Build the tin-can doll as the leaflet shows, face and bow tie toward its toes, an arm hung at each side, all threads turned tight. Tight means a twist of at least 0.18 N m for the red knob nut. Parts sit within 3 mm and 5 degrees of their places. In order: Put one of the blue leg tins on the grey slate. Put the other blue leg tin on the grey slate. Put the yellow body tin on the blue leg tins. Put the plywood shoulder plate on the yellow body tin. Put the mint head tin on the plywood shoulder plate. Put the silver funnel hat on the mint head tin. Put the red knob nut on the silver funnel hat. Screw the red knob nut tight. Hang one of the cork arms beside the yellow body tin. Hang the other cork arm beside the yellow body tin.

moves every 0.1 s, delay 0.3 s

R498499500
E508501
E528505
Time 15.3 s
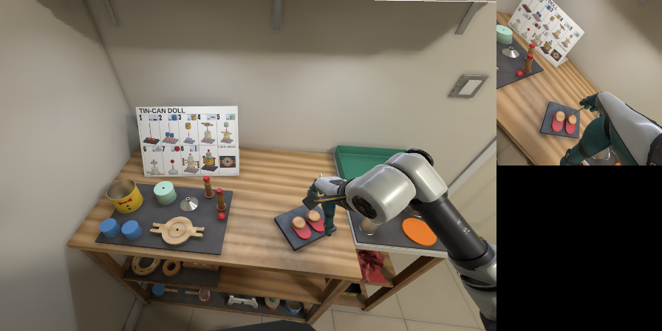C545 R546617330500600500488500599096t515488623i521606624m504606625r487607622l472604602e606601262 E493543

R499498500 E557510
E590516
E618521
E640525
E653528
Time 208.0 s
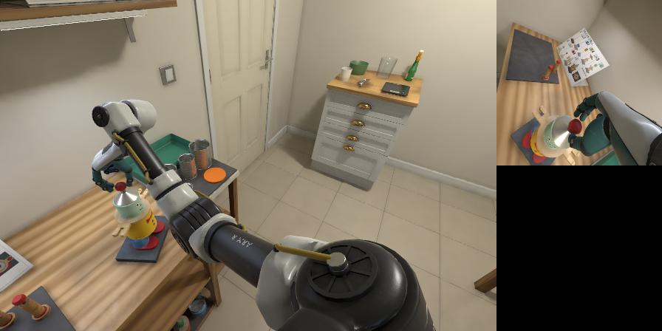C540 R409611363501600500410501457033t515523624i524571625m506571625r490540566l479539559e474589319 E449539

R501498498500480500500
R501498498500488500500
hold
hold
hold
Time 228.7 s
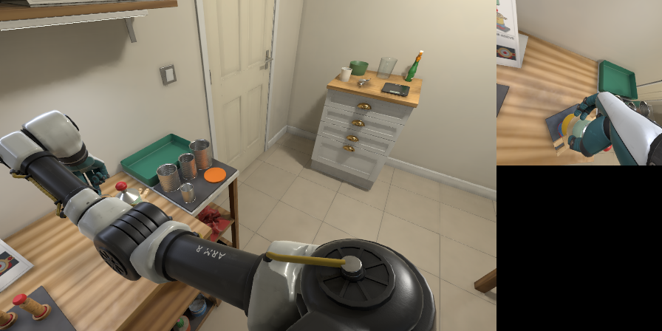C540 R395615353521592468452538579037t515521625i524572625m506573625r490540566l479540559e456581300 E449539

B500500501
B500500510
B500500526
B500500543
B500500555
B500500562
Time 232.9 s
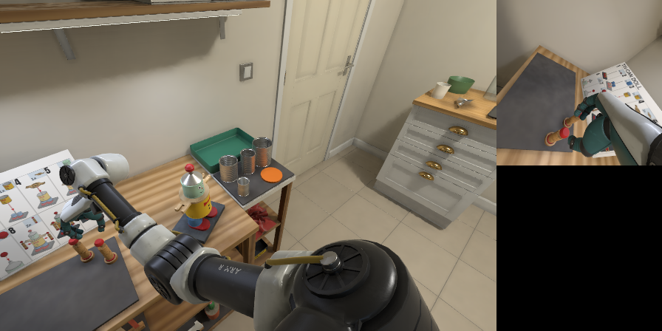C540 R389636341495600498406495466037t515521625i524572625m506573625r490540566l479540559e468603299 E449539

R499509500
R498520501
R498528501
R499529500
R500524499
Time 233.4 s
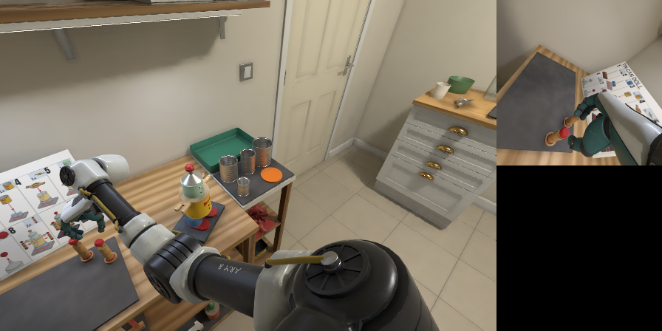C540 R388640342495600498406495466037t515521625i524572625m506573625r490540566l479540559e468603299 E449539

R500516499
R500507499
hold
hold
hold
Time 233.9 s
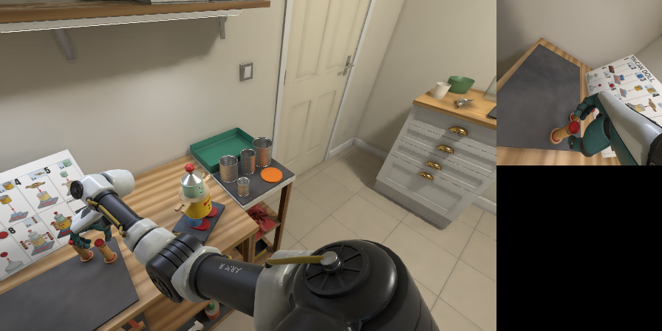C540 R387651342495600498406495466037t515521625i524572625m506573625r490540566l479540559e469603300 E449539

Rt500505500i500496500m500495500
hold
Rt500505500m500495500
Rt500505500i500496500m500495500
Rt500505500m500495500
Rt500505500i500496500m500495500
Rt500505500i500496500m500495500
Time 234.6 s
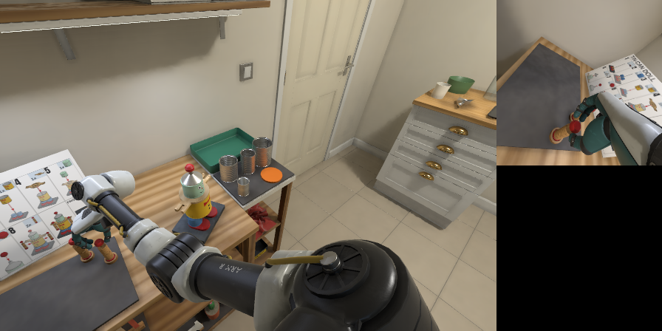C540 R388651342495600498406495466028t515526625i524569625m506568625r490540566l479540559e469603300 E449539

Rt500499500i500496500m500499500
Rt500503499i499500500
Rt501508498i499499500m500498499r500500499l500500499
Rt501512497i499499499m500496498r500500497l500500497
Rt501508498i500497499
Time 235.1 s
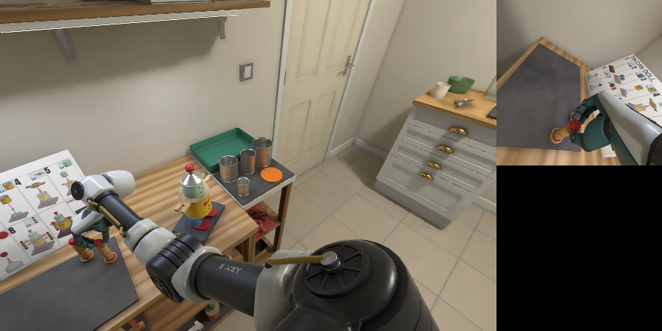C540 R387651342495600498406495466021t515528625i524564625m506563626r490540566l479540559e469603300 E449539

Rt500507498i500496499r500500497
Rr500500497l501501498
Rt500508498i499496499l501501498
Rr500500497l501501498
Rr500501497l500500498
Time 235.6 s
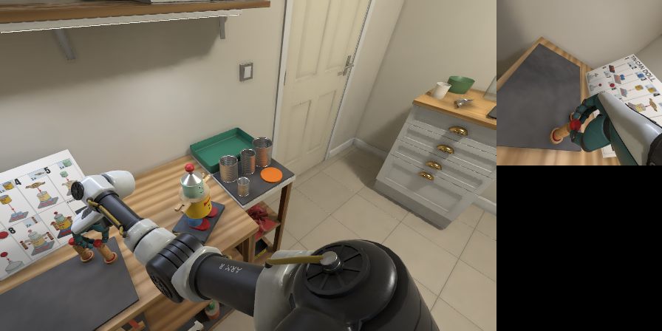C540 R387651342495600498406495466019t515531624i524565625m506563625r490540562l479540556e469603300 E449539

R500497498l500500498
R500488498r500501498l500500498
R501479500t500509498m500495499r500501498l500501498
R507473510498504499500
R515473522495510498500
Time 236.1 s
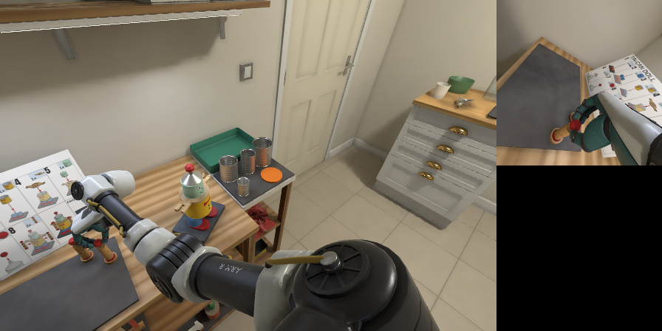C540 R387650342495600498406495466019t515530624i524565625m506563625r490541558l479541553e469603299 E449539

R524479539493516498500r500501499
R530486551492521498500
R533490557493523498500
R534489557494524498500
R536488555495523499500
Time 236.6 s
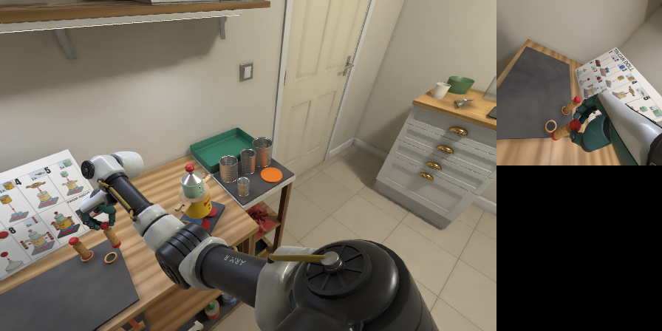C540 R396640357496600491401495486018t515531624i524565625m507563626r490542556l478542551e474602309 E449539

R538487554495523500500
R542489550496521501500
R546490549497520501500
R548492547500518502500
R547492545504515503500
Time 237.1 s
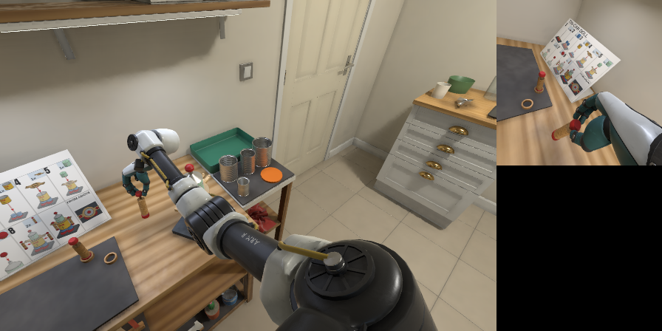C540 R414635384492598483404497526018t515531624i524565625m507563626r490542556l478542551e486598322 E449539

R548493544508512503500
R549493542511509502500
R553496535511504500500
R555499525511499499500
R554503509507493496500
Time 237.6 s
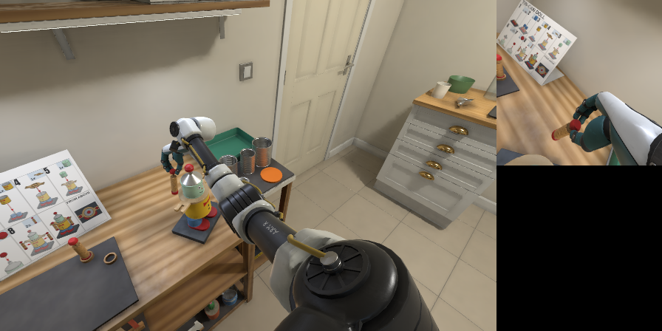C540 R438632408485599493413490549018t515531624i524565625m507563626r490542556l478542551e503598330 E449539

R548505495503490494500
R535505488500490495500
R521504487499492496500
R510501491499495498500
hold
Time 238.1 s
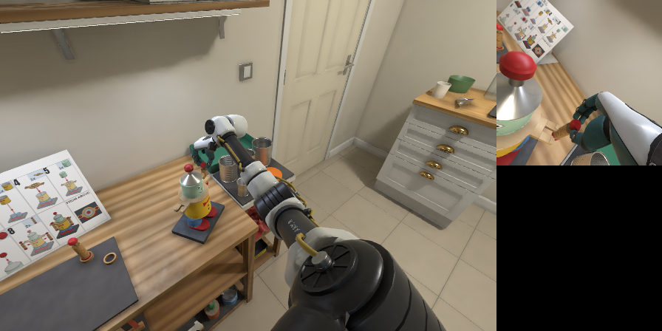C540 R463634413491600502408490538018t515531624i524565625m507563626r490542556l478542551e522600333 E449539

hold
hold
hold
hold
hold
hold
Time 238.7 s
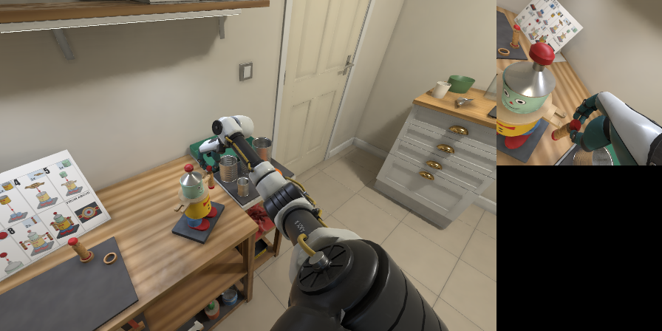C540 R465635411492600501406492534018t515531624i524565625m507563626r490542556l478542551e525601333 E449539

R497498493501500499500
R495498487502500498500
R494498482502500498500
R494497482
R494498482
R495498484
R496498488
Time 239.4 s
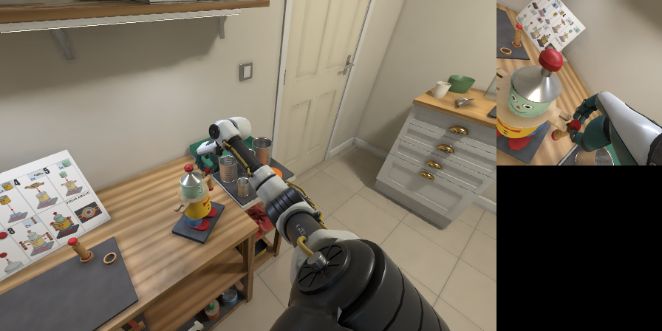C540 R463635407494600503406494534018t515531624i524565625m507563626r490542556l478542551e527604330 E449539

R497498491
R499498494
R500499496
R500499498
R500500498
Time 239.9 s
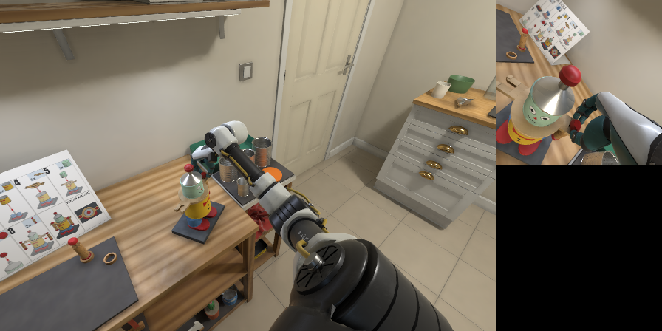C540 R461635401494600503406494534018t515531624i524565625m507563626r490542556l478542551e529607328 E449539

R500501498
hold
hold
Rt500504499i500498500m500497499
R500500499t500501500i500500501m500500501
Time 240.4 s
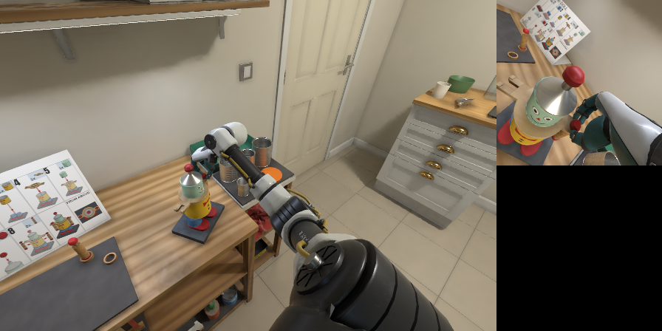C540 R461635401494600503406494534018t515530624i524565625m507563625r490542556l478542551e529607328 E449539

Rt500498500i500502500m500502500
Rt500496500i500505500m500505500
Rt500492499i500508499m500510500r500499502l500499501
Ri500506500m500511501r500499504l500498504
Rt500496500i500502500m500510501l500499503
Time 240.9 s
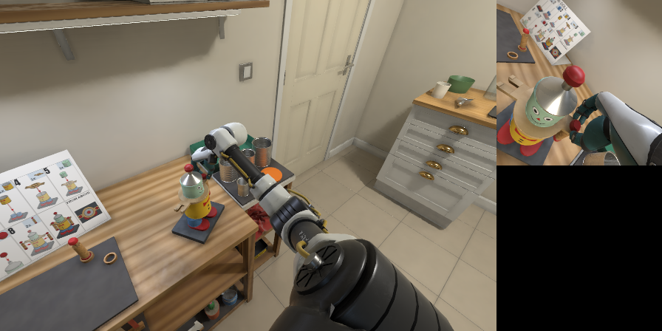C540 R461635401494600503406494534021t515528625i524566626m506563625r490542556l478542551e529607328 E449539

Rm500505500r500499507l501499506
R500494499m500499500r500499505
R501486500m500497500r500499505
R503480505l500500502
R505477511
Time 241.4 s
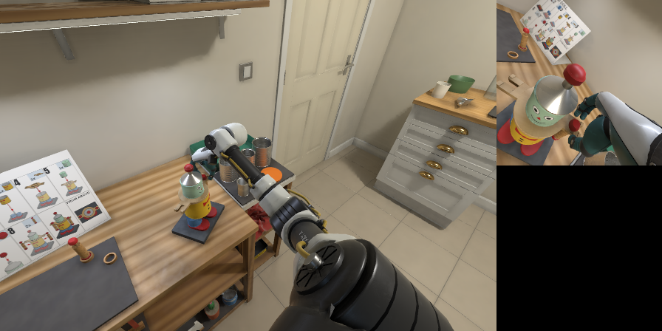C540 R461636401494600503406494534036t515522624i524572625m506575625r490541563l479540556e529607328 E449539

R506479515
R505484513
R504490508
R502494503
hold
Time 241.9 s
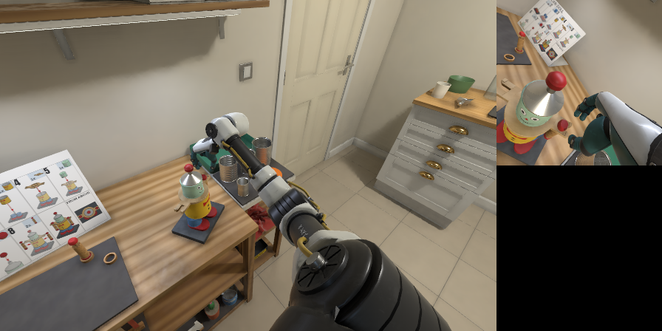C540 R463627406494600503406494534035t515522625i524571625m506572625r490540566l479540559e527602332 E449539

hold
hold
hold
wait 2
R493494495502497499500t500499500i500501500m500501500
R484489492504493499500
